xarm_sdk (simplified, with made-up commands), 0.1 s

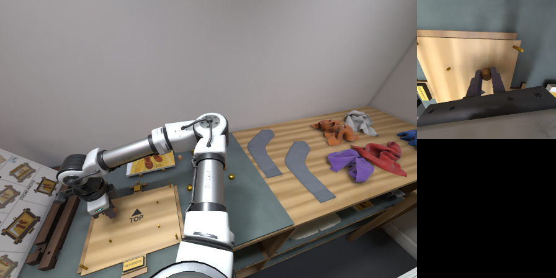R 599 222 890, 0 0 -100, 97 26 0, 21. Base. Camera 251 -25 1431, 74 -23 -64, -30 -96 0
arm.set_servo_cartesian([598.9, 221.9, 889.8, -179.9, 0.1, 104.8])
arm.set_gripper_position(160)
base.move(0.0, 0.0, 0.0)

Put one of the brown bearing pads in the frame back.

arm.set_servo_cartesian([598.9, 222.0, 884.7, -179.9, 0.1, 104.8])
arm.set_gripper_position(0)
